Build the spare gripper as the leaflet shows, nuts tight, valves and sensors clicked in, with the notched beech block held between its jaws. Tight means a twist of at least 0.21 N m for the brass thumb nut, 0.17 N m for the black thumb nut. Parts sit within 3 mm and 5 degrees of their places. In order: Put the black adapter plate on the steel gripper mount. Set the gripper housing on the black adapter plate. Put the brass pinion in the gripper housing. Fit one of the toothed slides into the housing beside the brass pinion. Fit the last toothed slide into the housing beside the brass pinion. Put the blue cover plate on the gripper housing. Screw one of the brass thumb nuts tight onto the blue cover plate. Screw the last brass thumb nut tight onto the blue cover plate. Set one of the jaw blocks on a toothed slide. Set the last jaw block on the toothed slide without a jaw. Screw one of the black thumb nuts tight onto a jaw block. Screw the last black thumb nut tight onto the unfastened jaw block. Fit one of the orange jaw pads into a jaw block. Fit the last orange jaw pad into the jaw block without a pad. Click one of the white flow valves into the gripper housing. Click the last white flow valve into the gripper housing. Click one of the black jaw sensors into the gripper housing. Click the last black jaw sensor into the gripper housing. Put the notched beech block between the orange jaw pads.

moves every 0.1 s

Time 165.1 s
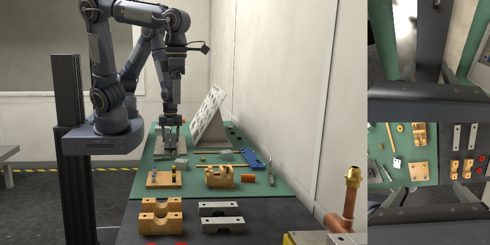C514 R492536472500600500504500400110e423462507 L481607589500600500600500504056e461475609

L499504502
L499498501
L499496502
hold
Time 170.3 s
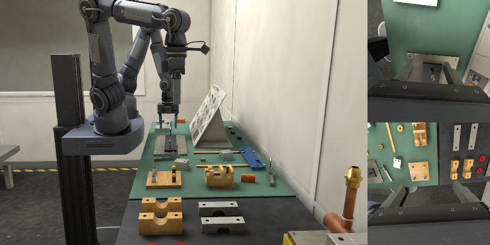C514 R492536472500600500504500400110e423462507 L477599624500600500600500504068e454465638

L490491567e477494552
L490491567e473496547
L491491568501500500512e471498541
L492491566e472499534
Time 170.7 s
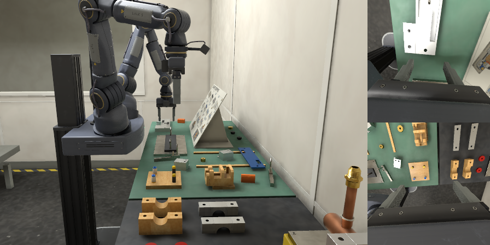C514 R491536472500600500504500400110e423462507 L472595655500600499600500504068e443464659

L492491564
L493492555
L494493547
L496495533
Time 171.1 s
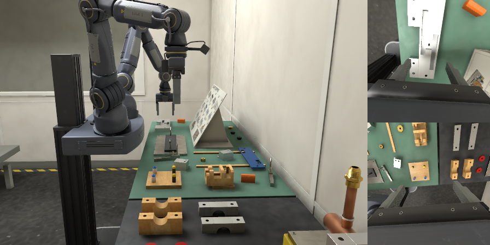C514 R492536472500600500504500400110e424462507 L469592677500600500600500504080e434464667

L497497524
L499498512
L499499505
hold
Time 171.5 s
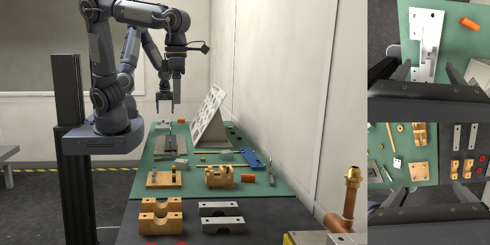C514 R492536472500600500504500400110e423462507 L469591684500600500600500504080e433464669

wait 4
L499500499
hold
hold
hold
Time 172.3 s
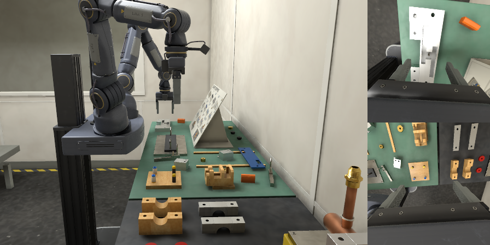C514 R492536472500600500504500400110e423462507 L469591684500600500600500504080e434464669

L499508500
L499518500
L499528499
L499531499
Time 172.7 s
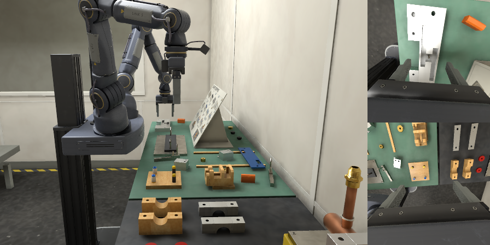C514 R492536472500600500504500400110e423462507 L469597683500600500600500504080e441467670

L499530499
L499526500
L499520500
L499515500
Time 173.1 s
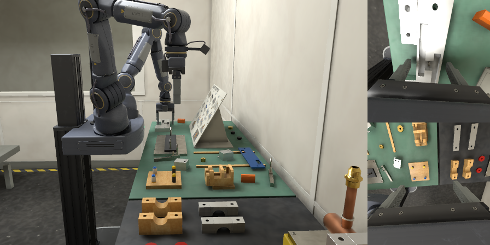C514 R492536472500600500504500400110e423462507 L469609683499600500600501504080e453474675

L499507500
L499502500
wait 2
L499500500500500500460
L499500500500500500460
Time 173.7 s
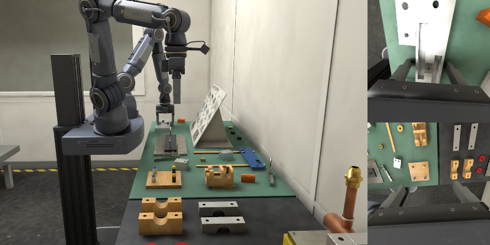C514 R492536472500600500504500400110e423462507 L469611683500600500600500504080e455476675

L499499500500500500460
hold
L499499500500500500460
L499500500500500500460
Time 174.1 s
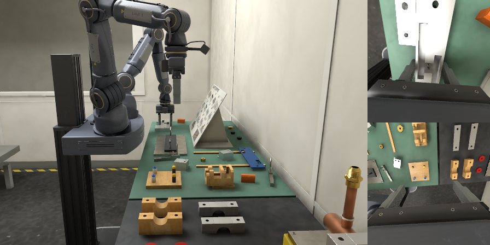C514 R492536472500600500504500400110e423462507 L469611683500600500600500504056e455475675

L499500500500500500490
L499500500500500500490
L499500500500500500490
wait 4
L499488501
L499473500
L500455494
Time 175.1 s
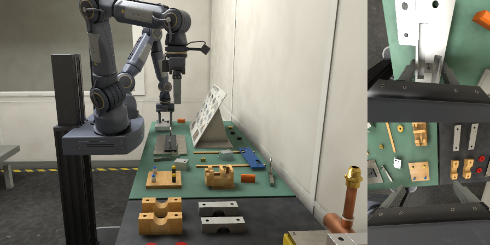C514 R492536472500600500504500400110e423462507 L469606683500600500600500504056e450472673

L501445485
L504454466
L506471448
L507488436
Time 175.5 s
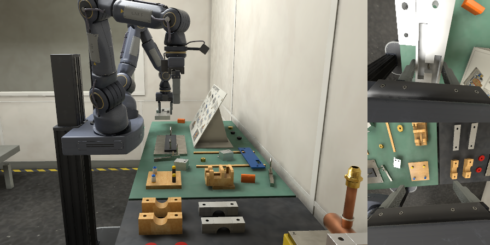C514 R491536472500600500504500400110e423462507 L470590671500600501600500504056e434462664

L508494432
L508497431499501500500e517500478
L508498433e520500474
L507498434e520501468
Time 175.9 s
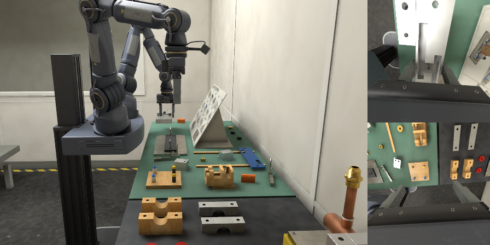C514 R492536472500600500504500400110e423462507 L474589644500600501600500504056e439461655

L507497432e519502462
L508497431e517504459
L508497432e515506458
L508497435e512507460
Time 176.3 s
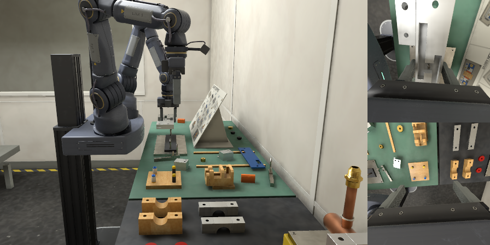C514 R492536472500600500504500400110e423462507 L477589620500600501600500504056e447462638

L507497436e510508461
L506498444e509508466
L505499454e508508472
L504503469e508508480
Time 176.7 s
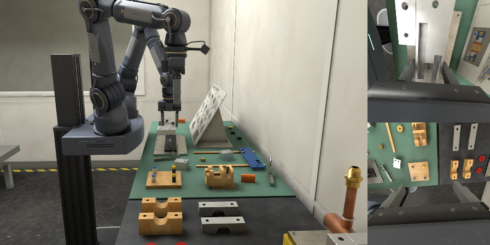C514 R492536472500600500504500400110e423462507 L480590594500600501600500503056e450465623

L502507483
L500505494
hold
hold
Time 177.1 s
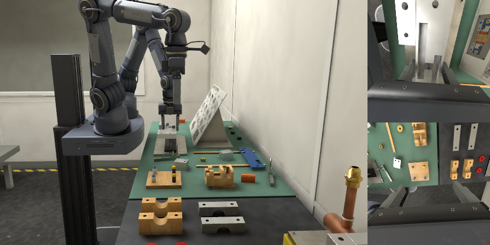C514 R492536472500600500504500400110e423462507 L481592589500600500600500503056e452467619

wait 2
L499498500
L499499501
L498501501
L498502501
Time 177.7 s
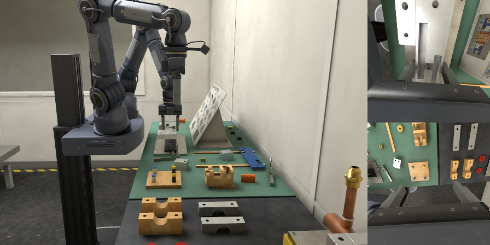C514 R492536472500600500504500400110e423462507 L481593589500600500600500503056e453467618

L498502501
L499502501
L499502501
L499503501
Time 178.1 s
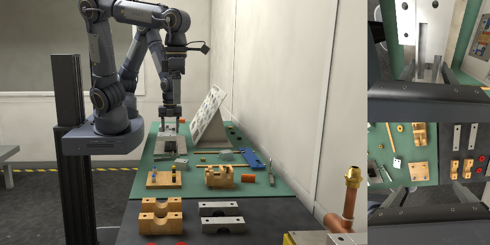C514 R492536472500600500504500400110e423462507 L481595589500600500600500503056e454468617

L499503501500500501500
L499503501
L499502501
L499502501
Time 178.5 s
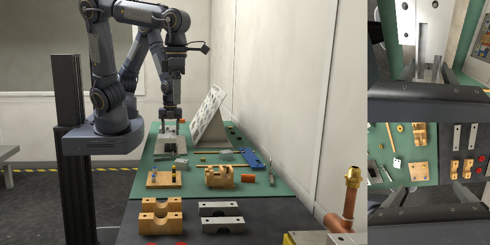C514 R492536472500600500504500400110e423462507 L481598589499600500600501503056e456470615

L499502501
L499502501
L499502501
L499503501
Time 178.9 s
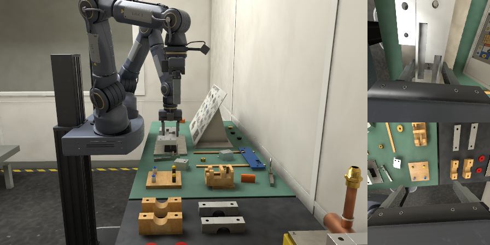C514 R492536472500600500504500400110e423462507 L481600589499600500600500503056e457471614

L499503501
L499503501
L498502501
L498502501
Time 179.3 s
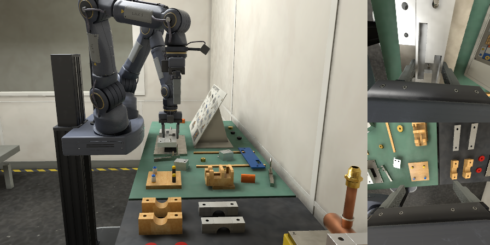C514 R492536472500600500504500400110e423462507 L481603589500600500600500503056e459473612

L499502501
L499503501
L499503500
L499502500
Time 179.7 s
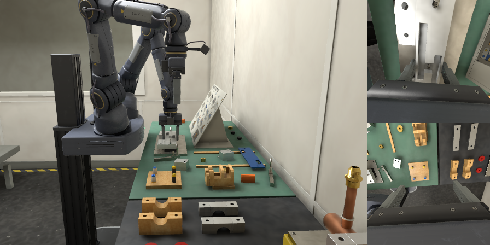C514 R492536472500600500504500400110e423462507 L481605589500600501600500503056e460474610

L499501500
L499497501
hold
hold
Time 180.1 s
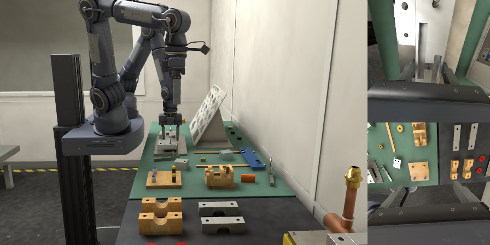C514 R492536472500600500504500400110e423462507 L481605589500600501600500503056e460474610

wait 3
L499499500500500500514
L499499500500500500512
hold
hold
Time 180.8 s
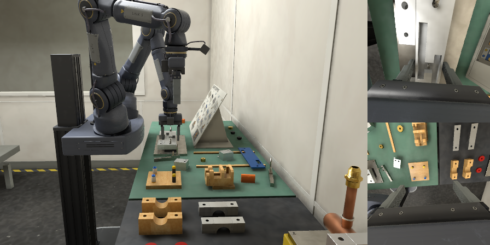C514 R492536472500600500504500400110e423462507 L481605589500600501600500503069e460474610

hold
hold
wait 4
L498500502
hold
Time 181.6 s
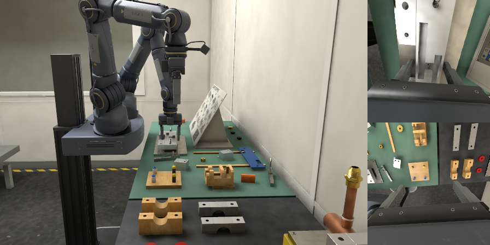C514 R492536472500600500504500400110e423462507 L481605589500600501600500503068e460474610

hold
hold
R502506509500499500460 L499487501
R506514518500498500460 L500475503
R510524529500497500460 L502466509
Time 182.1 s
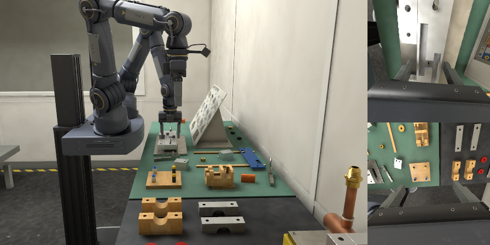C514 R493539475500600500505500400110e424462507 L481600590500600501600500503068e457471613

R513531537500496500500 L504464519
R515536542500495500500 L510470535
R517537544500495499460 L515478550
R518539546500495499460 L518482560500500500500
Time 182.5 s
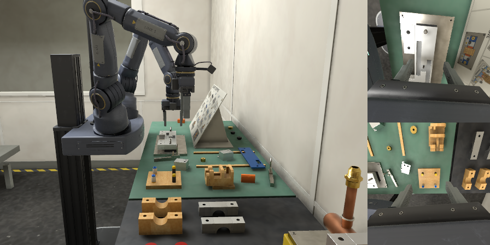C514 R499554491499600500512500401070e429463505 L485588602500600500600500503068e451464629

R517538545500495499472 L518484562
R517540546500495500500 L518484564
R517539544500495500500 L518484562
R517539544500495499500 L518484562
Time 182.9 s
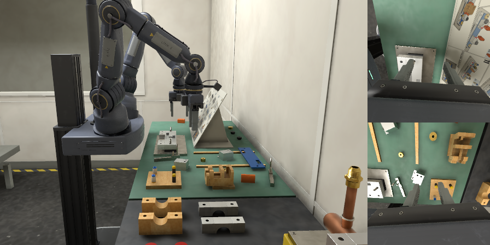C514 R506568507499600500518500402042e443467503 L492582625500600500600500503068e447462646

R516539544500495499500 L519484561
R516538544500495499500 L518484561
R516536541501495500500 L517485558
R513530534501496499500 L514487550
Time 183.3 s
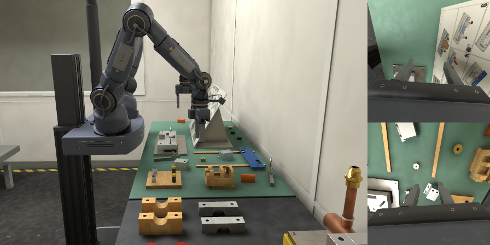C514 R513584525500600499525499403042e461474505 L499576649500600500600500503068e443463656

R511525529500497499500 L512490542500500499500
R507518521500498499500 L508497528
R505512514500498500500 L505504517
R503506506 L502505507
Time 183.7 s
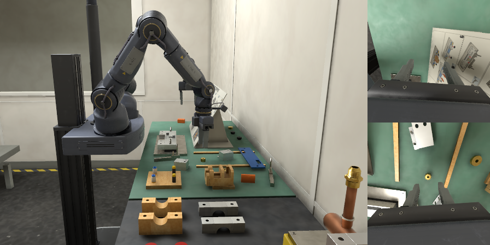C514 R518595536500600500529500404042e471479510 L504574665500600499600500503068e445464660

hold
hold
R498499500
hold
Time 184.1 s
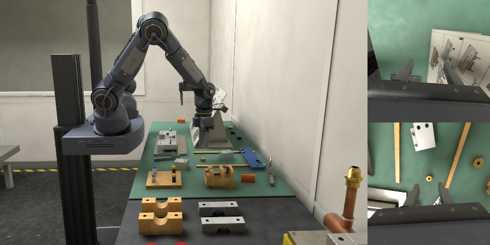C514 R518595537500600500530500404042e471479510 L504575666500600500600500503068e445465660

hold
L499499499
R498498500
L499499499
hold
